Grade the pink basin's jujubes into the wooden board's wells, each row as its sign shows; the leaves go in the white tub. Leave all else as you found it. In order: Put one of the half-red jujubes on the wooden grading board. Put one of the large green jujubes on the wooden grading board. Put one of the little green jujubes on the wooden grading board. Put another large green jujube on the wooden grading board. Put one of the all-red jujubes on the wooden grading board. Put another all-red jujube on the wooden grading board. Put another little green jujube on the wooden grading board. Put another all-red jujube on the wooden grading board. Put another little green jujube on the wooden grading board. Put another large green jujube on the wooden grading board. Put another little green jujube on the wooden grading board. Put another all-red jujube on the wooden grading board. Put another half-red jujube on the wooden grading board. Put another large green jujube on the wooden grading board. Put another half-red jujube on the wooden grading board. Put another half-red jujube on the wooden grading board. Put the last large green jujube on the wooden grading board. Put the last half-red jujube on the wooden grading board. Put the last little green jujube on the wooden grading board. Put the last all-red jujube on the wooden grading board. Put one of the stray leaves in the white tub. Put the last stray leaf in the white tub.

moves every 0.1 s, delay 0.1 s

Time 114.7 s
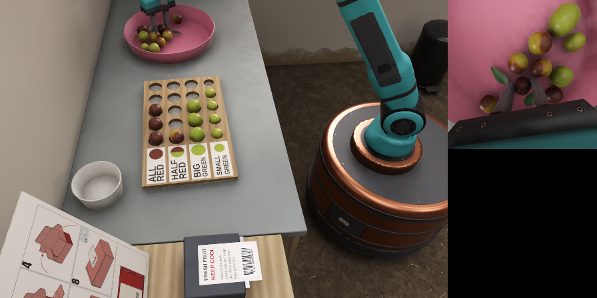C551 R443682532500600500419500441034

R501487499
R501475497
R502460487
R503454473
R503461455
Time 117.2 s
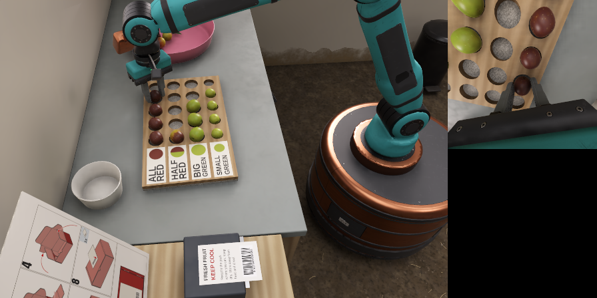C551 R449680440500600500419500441034

hold
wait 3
R501499502
hold
hold
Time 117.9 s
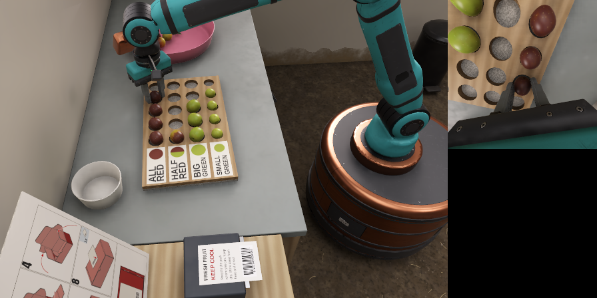C551 R448680440500600500419500441034

hold
hold
R501498501500500500509
R501495501
R501486500
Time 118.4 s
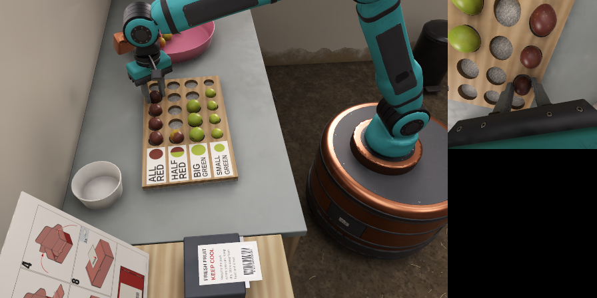C551 R448680440500600500419500441043

R500476503
R499469516500499500500
R497467534500498500500
R495475552500495500500
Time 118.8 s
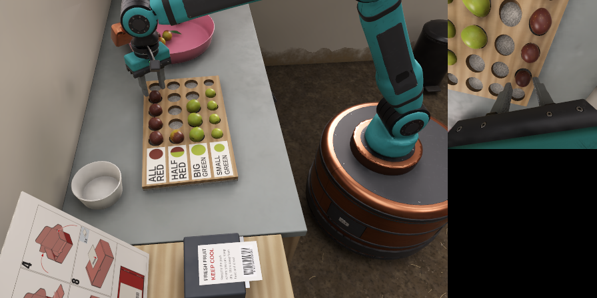C551 R448672445500600500420500440043

R494484562500493500500
R494493567500489500500
R494497568500487500500
R494499569500485500500
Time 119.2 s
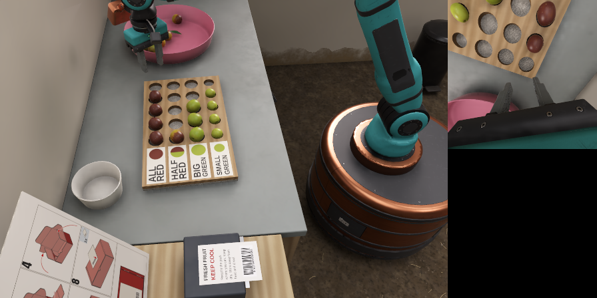C551 R445668466500600500427500432043

R494499569500484501500
R493499569500483501500
R494499568501483501500
R493499568501485500500
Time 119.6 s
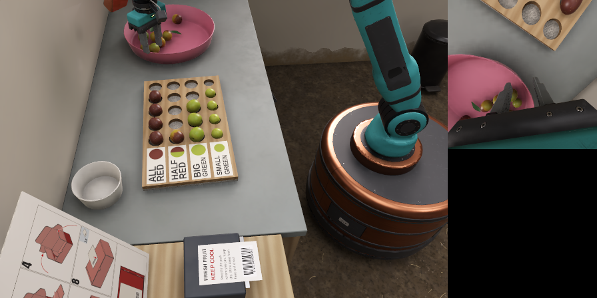C551 R442668490500600499442499419043

R494499568501486500500
R494500565500489500500
R495503559500491500500
R496506545
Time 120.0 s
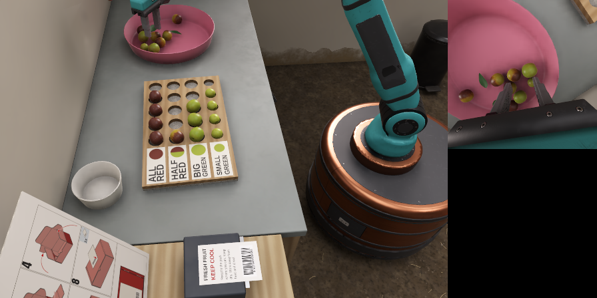C551 R440668512500600499454499411043

R497507530
R499506515
hold
hold
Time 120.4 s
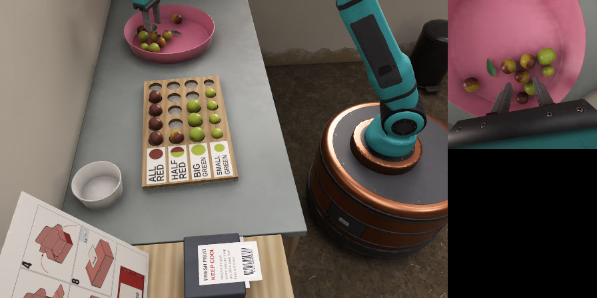C551 R439671520500600499456500410043

hold
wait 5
R501498497
hold
hold
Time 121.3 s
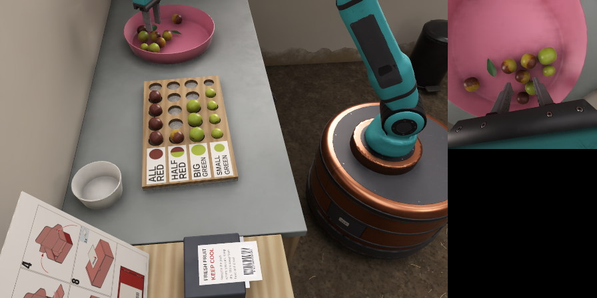C551 R439671520500600500456500410043

hold
hold
R501507499
R501515499
R501523499
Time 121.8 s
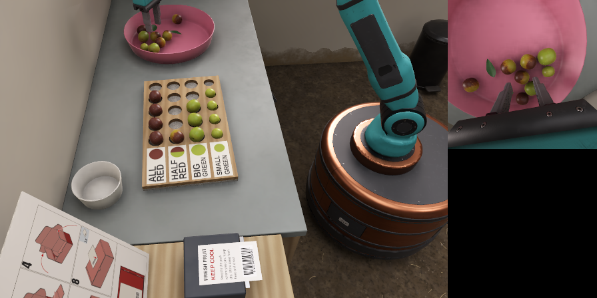C551 R439673520500600500456500410043

R501524499
R501521499
R501515499
hold
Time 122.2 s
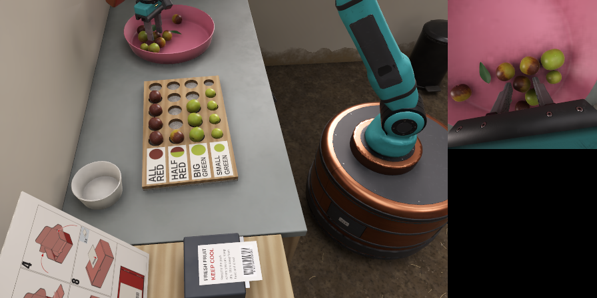C551 R439681520500600500456500410043

R501502499
hold
hold
R501499500500500500497
hold
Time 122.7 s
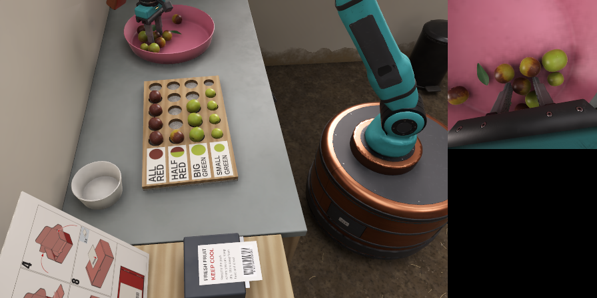C551 R439682520500600500456500410043

R501498499500500500497
R501498499
R501498499500500500497
hold
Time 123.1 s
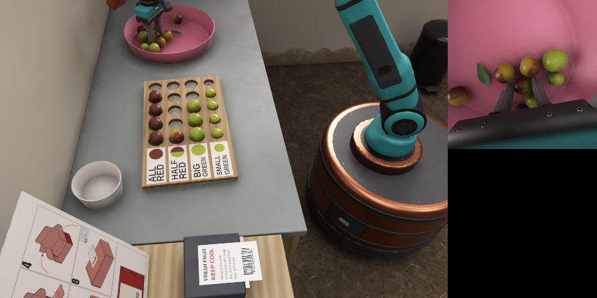C551 R439682520500600499456500410036

R501499499500500500497
hold
hold
R500488499501500500497
R501476498
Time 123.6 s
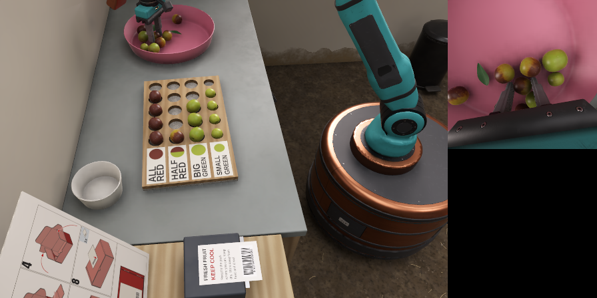C551 R439681520501600500456500410036

R503461489
R506454478500500501500
R510460461
R513472448
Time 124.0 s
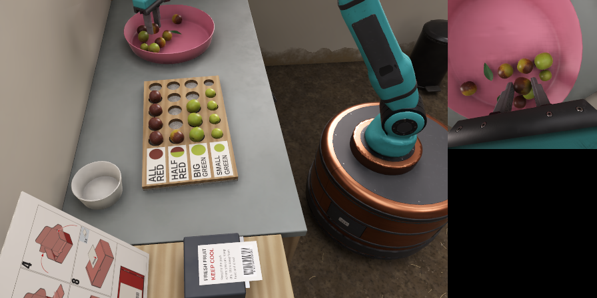C551 R440668514500600500456500410035

R516486438
R517493434
R517497433
R517498433
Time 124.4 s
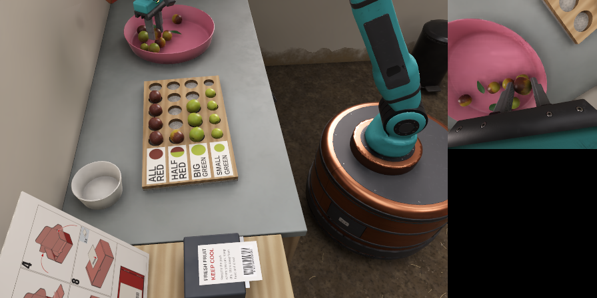C551 R446665492500600500456500410035

R516499434
R517498434
R517498434
R517498434
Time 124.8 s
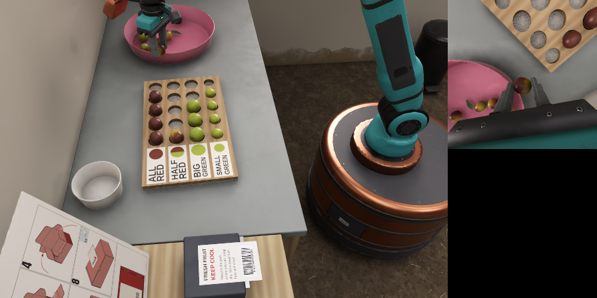C551 R451665470500600500456500410035

R516498434
R516499434
R517499434
R517498434
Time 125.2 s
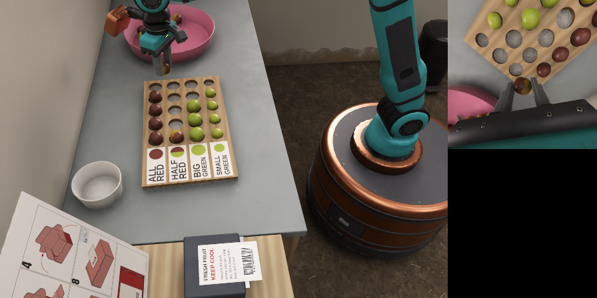C551 R457665447500600500456500410035

R517500435
R516503436
R516511439
R514520445500500500500
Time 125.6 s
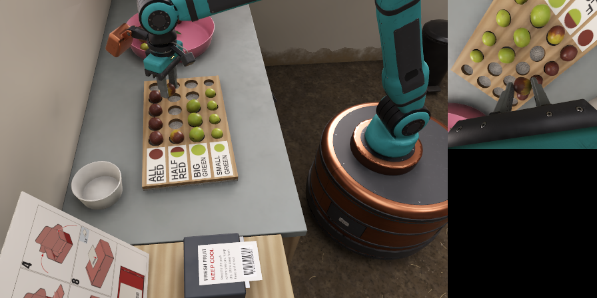C551 R463666425500600500456500410035

R510529462
R506534479
R503530493
R502522499
